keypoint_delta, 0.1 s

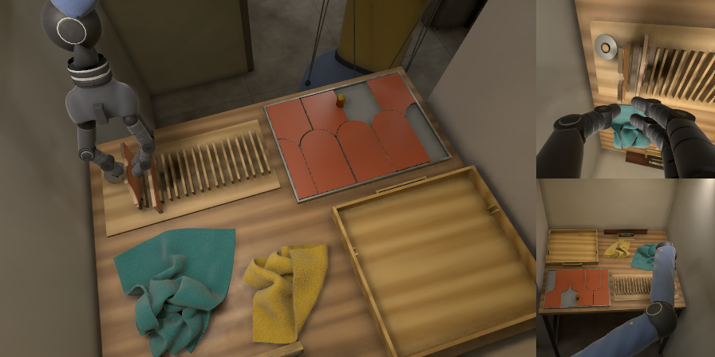R -299 573 311, -1 92 -39, 95 13 29, 15, tips 0 -19 177, 15 18 178, -15 18 178. Base. Camera 711, -3 90 43, 100 3 0

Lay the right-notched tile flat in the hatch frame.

R490506499487497497495502500t500500500i500501500m500500500 B500500500
